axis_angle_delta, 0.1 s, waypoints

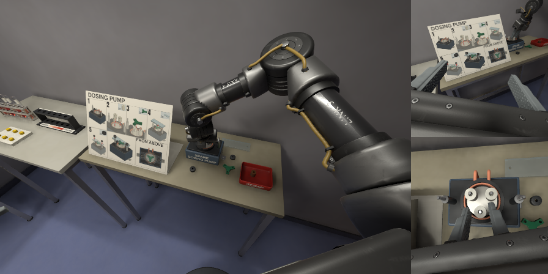R 605 -128 968, 48 -16 -86, -32 -95 0, 32. L 447 468 1083, 63 -76 -15, -76 -56 -34, 110. Head -14 44. Camera 130 -19 1468, 70 -17 -70, -24 -97 0

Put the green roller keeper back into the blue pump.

right position: -1.0 -1.0 5.2; rotation: -0.01 0.00 1.00 8.3
left position: 0.0 0.0 0.0
head: 0.2 0.0
